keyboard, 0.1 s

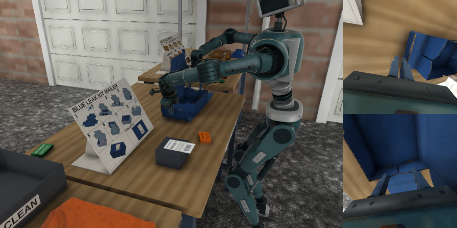R 149 578 1662, -2 100 0, -91 -2 42, 62. L -5 591 1315, 11 93 36, 40 -37 84, 9. Base. Camera 666, 0 42 91, 100 1 0

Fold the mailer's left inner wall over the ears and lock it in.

L> d5 r10 w10 i1 j2 z23
